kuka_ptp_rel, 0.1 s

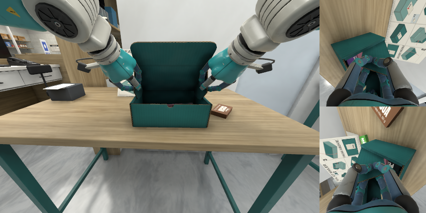R joints 80 63 -79 131 -143 73 146, 497 -177 132, 73 12 -68, -49 78 -39, 1, tips 0 -6 121, 8 0 125, 0 8 123, -9 0 124. L joints 86 44 -80 117 -140 69 139, 517 49 132, 68 -28 -68, 65 65 39, 2, tips 0 6 122, 9 0 125, 0 -9 124, -10 0 125. Torso joints 365. Base. Head -4 24. Camera 169 -7 210, 91 -7 -41, -7 -100 0

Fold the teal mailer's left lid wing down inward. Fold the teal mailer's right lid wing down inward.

R: GRIP(0.0)
L: PTP_REL {A1 -0.24, A2 0.32, A3 0.15, A4 0.16, A5 -0.01, A6 -0.50, A7 -0.19}
L: GRIP(5.5)
L: SET_thumb({thumb_x 0.0, thumb_y 1.4, thumb_z -0.3})
L: SET_index({index_x 1.5, index_y 0.0, index_z -0.3})
L: SET_middle({middle_x 0.0, middle_y -1.5, middle_z -0.2})
L: SET_ring({ring_x -1.6, ring_y 0.0, ring_z -0.2})
